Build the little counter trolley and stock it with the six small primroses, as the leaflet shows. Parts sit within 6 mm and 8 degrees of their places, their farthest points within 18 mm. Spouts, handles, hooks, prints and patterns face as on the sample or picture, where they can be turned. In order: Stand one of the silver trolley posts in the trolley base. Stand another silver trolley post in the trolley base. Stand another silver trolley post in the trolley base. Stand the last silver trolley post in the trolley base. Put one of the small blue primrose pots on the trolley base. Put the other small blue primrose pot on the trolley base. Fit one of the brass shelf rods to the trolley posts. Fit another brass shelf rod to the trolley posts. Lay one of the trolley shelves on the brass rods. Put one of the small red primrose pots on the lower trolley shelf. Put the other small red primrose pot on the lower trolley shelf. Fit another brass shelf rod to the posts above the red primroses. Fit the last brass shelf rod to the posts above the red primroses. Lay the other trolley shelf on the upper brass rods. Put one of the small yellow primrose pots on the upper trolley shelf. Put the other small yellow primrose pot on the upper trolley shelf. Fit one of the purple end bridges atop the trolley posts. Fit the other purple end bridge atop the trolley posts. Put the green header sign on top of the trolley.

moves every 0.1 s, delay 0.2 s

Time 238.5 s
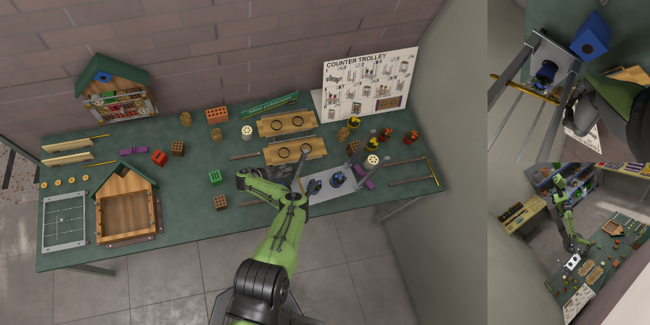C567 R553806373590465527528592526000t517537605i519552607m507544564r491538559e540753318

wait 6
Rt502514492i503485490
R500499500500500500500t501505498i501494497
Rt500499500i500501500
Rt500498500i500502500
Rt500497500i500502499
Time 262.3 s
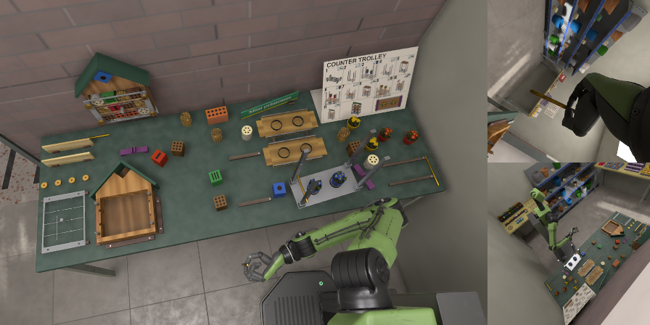C567 R500791279402505521480507402000t518537606i519554608m507543571r490535564e614752313

B490500485
B479500468
B468501452
B460502440
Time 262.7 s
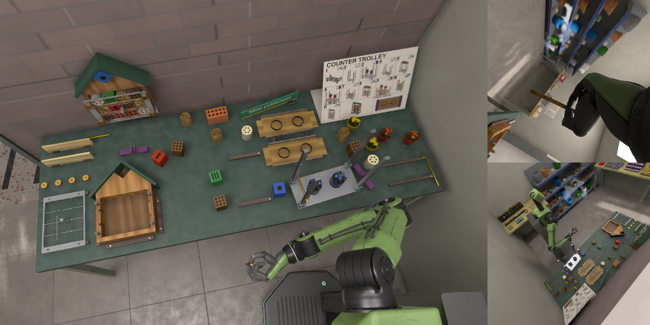C567 R503792280403506522478507403000t518537606i519554608m507543571r490535564e618752313

B454503432
R501500499 B451503429
B451503429
B454503432
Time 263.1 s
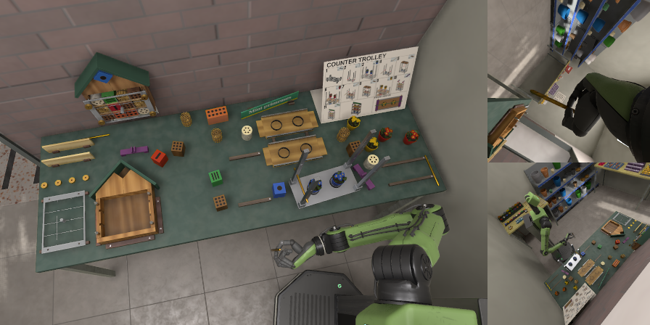C567 R530792294408506538463507408000t518537606i519554608m507543571r490535564e648752306

B458503438
B464502449
B473501463
R497500500 B484501477
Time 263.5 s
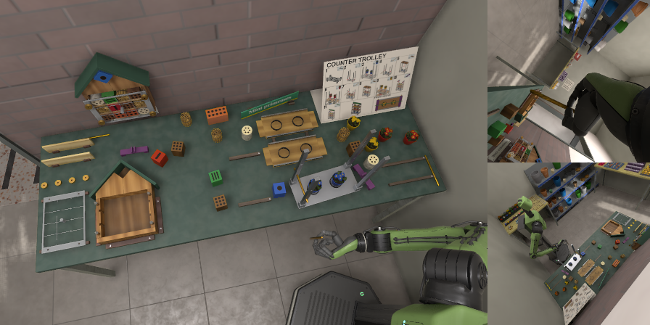C567 R569792304418505557443507418000t518537606i519554608m507543571r490535564e690752288

hold
hold
hold
hold
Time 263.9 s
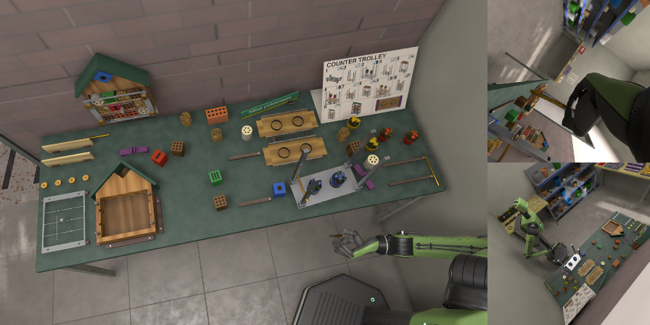C567 R580791304422505562438507422000t518537606i519554608m507543571r490535564e696752284

hold
R501499499
hold
hold
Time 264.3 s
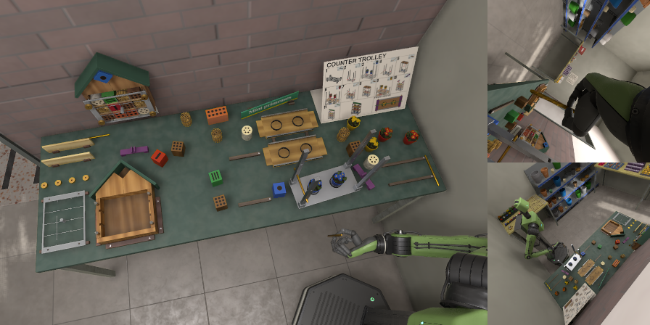C567 R579792305422506562438507421000t518537606i519554608m507543571r490535564e696752284

hold
hold
R500500500501500499500
R501502500502500499500
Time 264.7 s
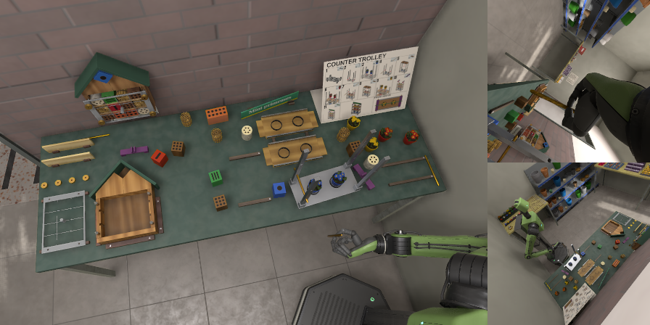C567 R579792305422506562438507422000t518537606i519554608m507543571r490535564e696752284

R508507502506498498500
R515513504511496497500
R521517506515494497500
R524518508517494497500
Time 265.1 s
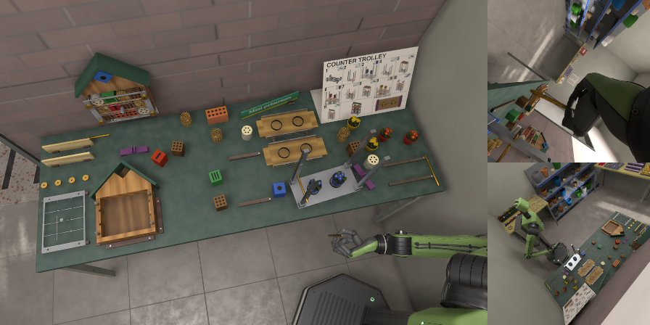C567 R580793305421504561439511421000t518537606i519554608m507543571r490535564e697752285

R525518509517493497500
R524517510517493497500
R523515511518493498500
R523514512518493499500
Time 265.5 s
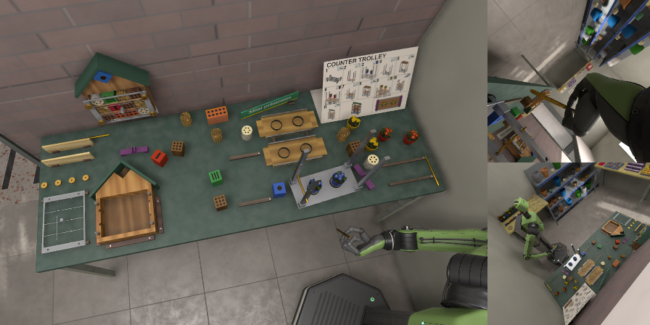C567 R591801308415494552449536422000t518537606i519554608m507543571r490535564e699745291

R522512512518494500500
R521510513518494500500
R521509515517494501500
R521507516517494501500
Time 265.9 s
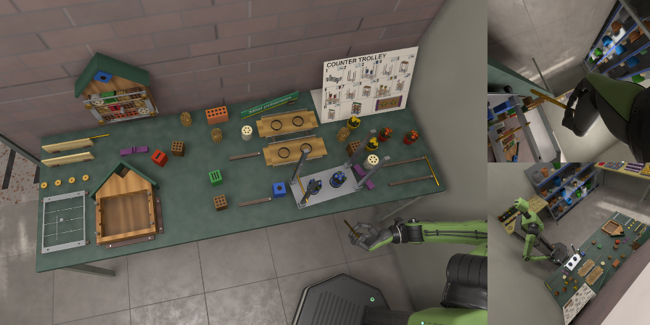C567 R601806313410483540457557429000t518537606i519554608m507543571r490535564e699742296

R521506517518494501500
R520504517518494502500
R519503517518494502500
R518502518518494503500
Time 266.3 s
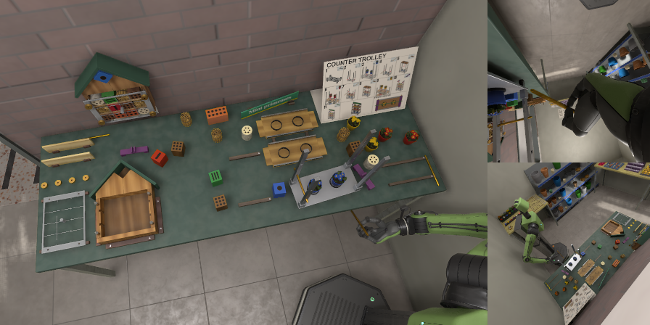C567 R610808319407473525463573443000t518537606i519554608m507543571r490535564e698740300

R518500519518495503500
R517499519518495503500
R516498519517495504500
R515497518516495504500
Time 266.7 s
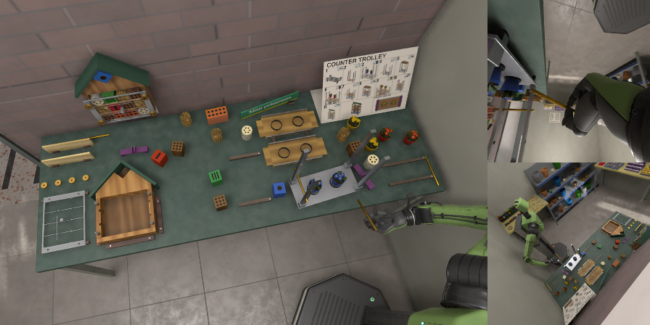C567 R618808326407465508465585461000t518537606i519554608m507543571r490535564e696739304

R512496515514496503500
R509497512511497503500
R506498508508499502500
R503499505505499501500
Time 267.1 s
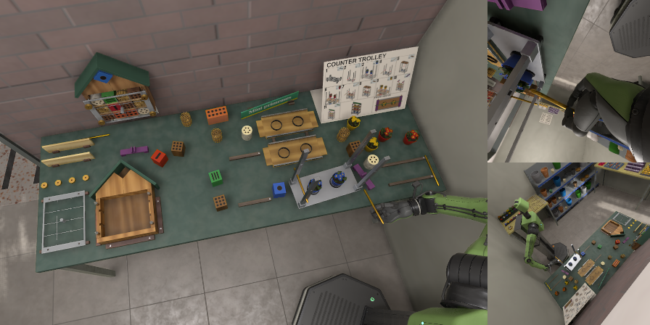C567 R624807333408461493463590478000t518537606i519554608m507543571r490535564e694739307

R501499502
hold
R500500500
hold
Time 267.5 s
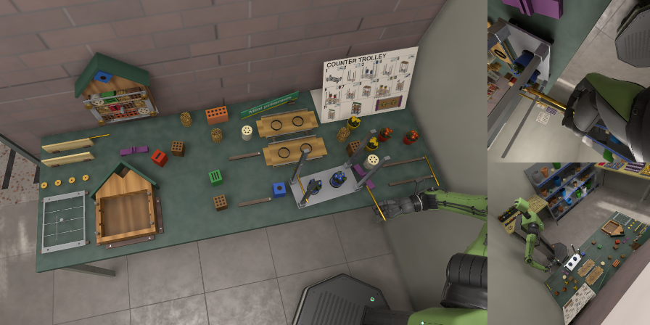C567 R626806334409460490462591483000t518537606i519554608m507543571r490535564e694739308

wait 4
R499500500501501502500
R499500501501501503500
R499500502501502503500
R498500502501502504500
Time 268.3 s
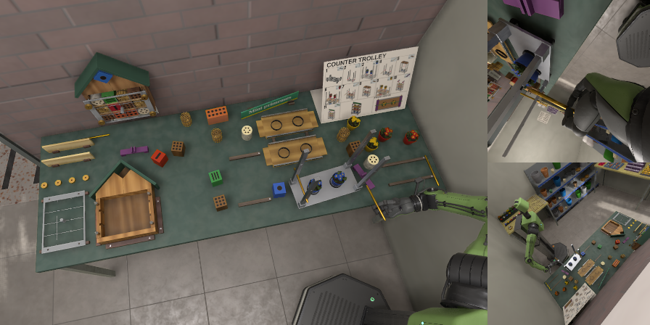C567 R626806335410458490460590484000t518537606i519554608m507543571r490535564e693741307

R498500502501502504500
R498500502501502504500
R499500503
R498500504500501502500
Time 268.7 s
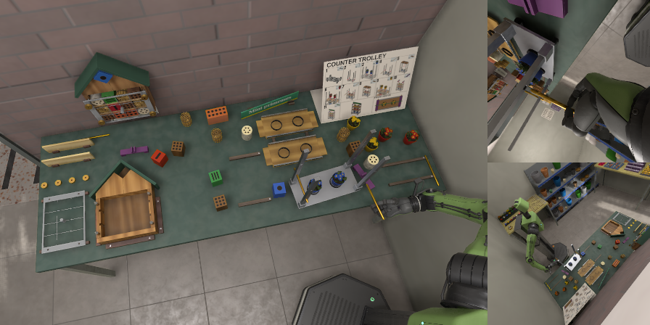C567 R625806336412453492454588487000t518537606i519554608m507543571r490535564e692744305

R498500505
R498500504501500499500
R498500505501500498500
R498500505
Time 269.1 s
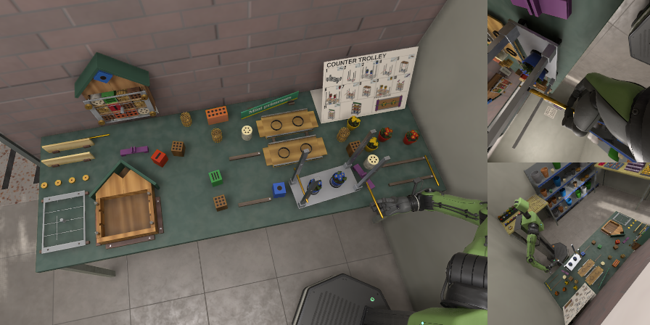C567 R625806337413452493453587488000t518537606i519554608m507543571r490535564e691745305

R498500506500500498500
R498499506501500498500
R498500505501500498500
R499500503
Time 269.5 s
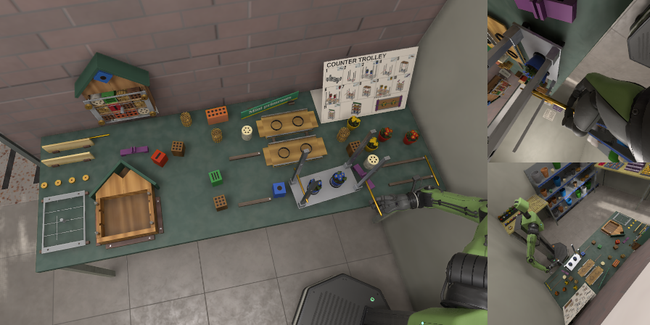C567 R624806340411455492456589488000t518537606i519554608m507543571r490535564e691744307

R499499501
hold
hold
R500500500
hold
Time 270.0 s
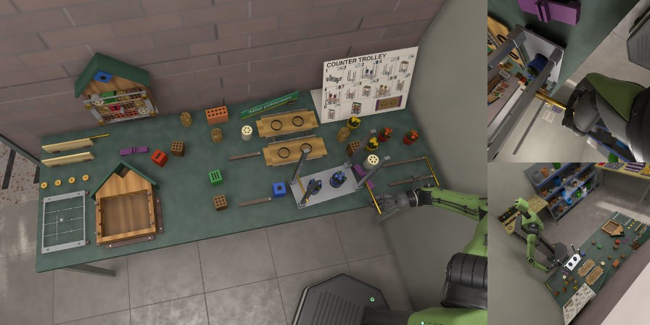C567 R623806341411456492457589489000t518537606i519554608m507543571r490535564e690744308

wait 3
R499500504501500498500
R497500508501500497500
R496499513501500495500
R495499515502500494500
R495499516503500493500
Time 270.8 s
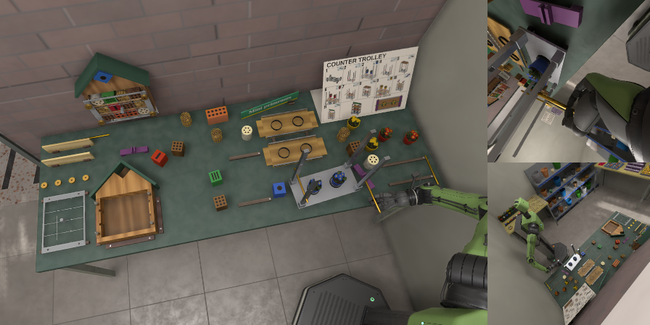C567 R623806343409458492459591490000t518537606i519554608m507543571r490535564e690742310

R495500515502500493500
R496500514502500493500
R496499513502500494500
R496499511502500494500
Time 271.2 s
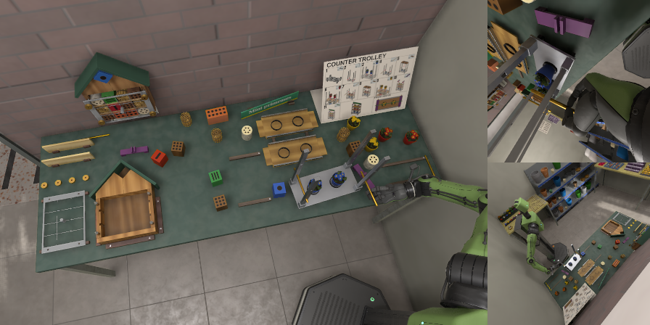C567 R621806350406468491469595492000t518537606i519554608m507543571r490535564e688738315

R496500510502500495500
R497500508501501496500
R498500506501501497500
R499500503501500498500
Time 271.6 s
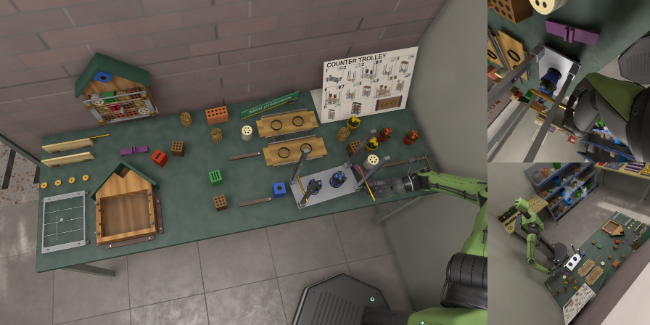C567 R619806355403476490477597495000t518537606i519554608m507543571r490535564e687735319

hold
hold
hold
hold
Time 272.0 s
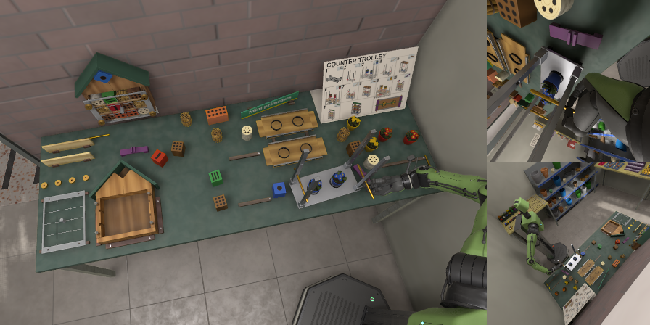C567 R619807356403479490479598496000t518537606i519554608m507543571r490535564e687734319

Rt500502499i500498499
Rt500501500i500499500
Rt500499500i500501500
Rt500498500i500502500
Rt500496501i500504500
Rt500494500i499508500m500500501r500501500
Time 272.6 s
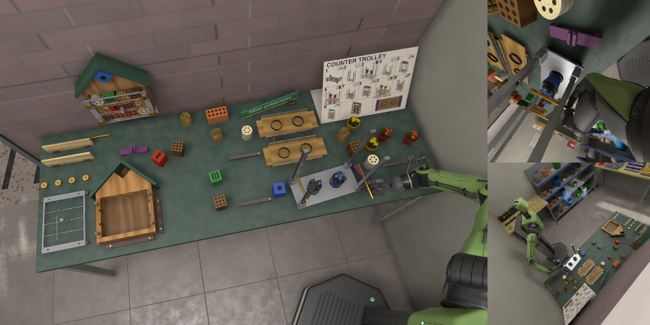C567 R619807356403479490479598496000t518536606i519555608m507543571r490535564e687734319

Rt500496500m500500502r500503501
Rm500500503r500504502
hold
Rr500502501
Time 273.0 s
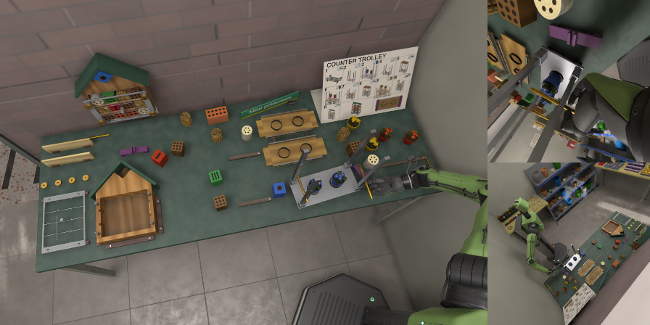C567 R619807356403479490479598496007t518531606i518562608m507543572r490536564e687734319

Rm499500501
hold
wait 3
R500499500499500501500
R501499499499501503500
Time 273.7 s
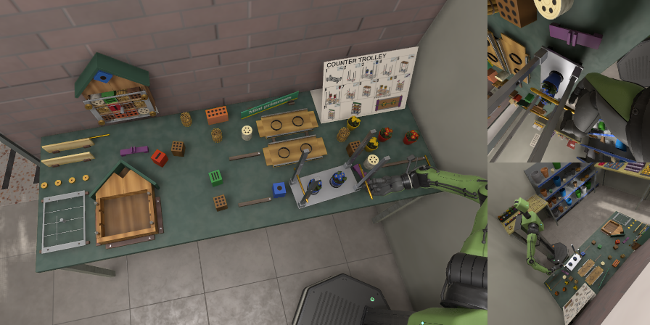C567 R619807356403479490479598496008t518531606i518563608m506543574r490540566e687734319

R501500499499502506500
R500500498498503508500
R500500496498503508500
R500500495498502508500
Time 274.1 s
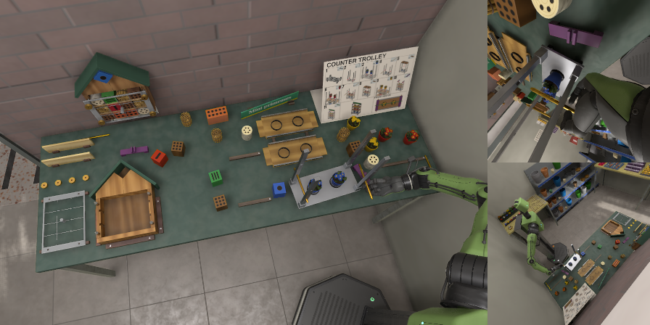C567 R619806356405471493471596494008t518531606i518563608m506543574r490540566e687738317

R500500495498502508500
R499500495498502509500
R499501495498502509500
R499501494497502508500
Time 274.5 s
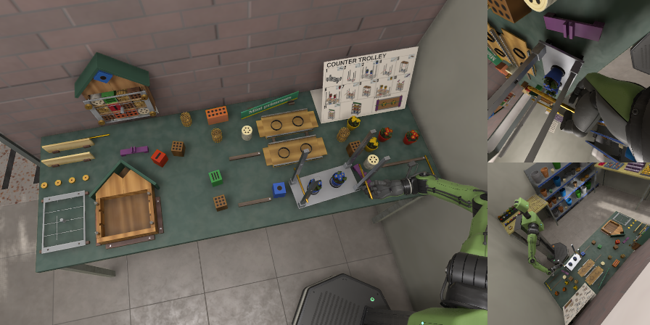C567 R619806354409459497459591493008t518531606i518563608m506543574r490540566e686745312

R499501492497502508500
R500501490498501509500
R501501487498501509500
R502500485498500509500
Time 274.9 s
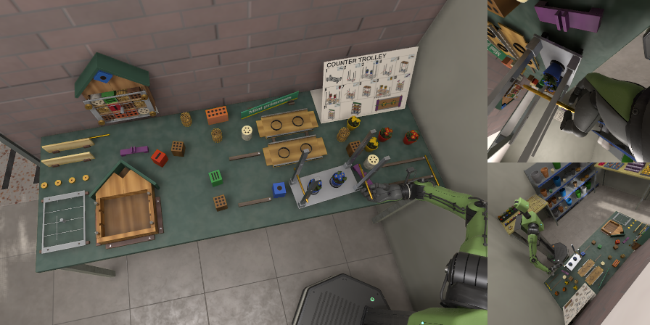C567 R619806351415448501448585491008t518531606i518563608m506543574r490540566e683751308

R503500484498500508500
R503500484499500508500
R503500487499500506500
R502500491499500504500
